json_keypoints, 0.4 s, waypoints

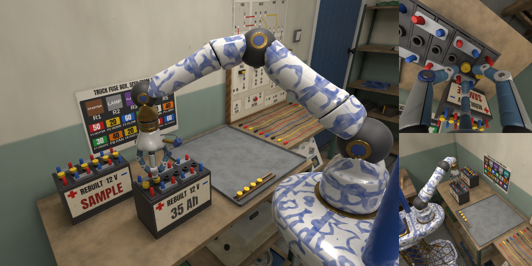R 509 323 209, 0 0 -100, -1 100 0, 31, tips 0 -23 146, 20 12 146, -20 12 146. Base. Camera -104 615 666, 71 -55 -45, -63 -77 -4
{"arm": {"points": [509.4, 322.3, 329.2, 509.4, 297.3, 209.1, 509.1, 348.2, 209.3], "thumb": [0.0, -23.4, 146.4], "index": [20.4, 11.7, 146.3], "middle": [-20.2, 11.8, 146.3]}, "base": [0.0, 0.0, 0.000]}

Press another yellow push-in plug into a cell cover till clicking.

{"arm": {"points": [501.7, 294.1, 331.6, 501.7, 267.0, 211.5, 501.3, 322.2, 211.7], "thumb": [0.0, -25.5, 146.4], "index": [22.4, 12.7, 146.3], "middle": [-22.2, 12.8, 146.3]}, "base": [0.0, 0.1, 0.000]}
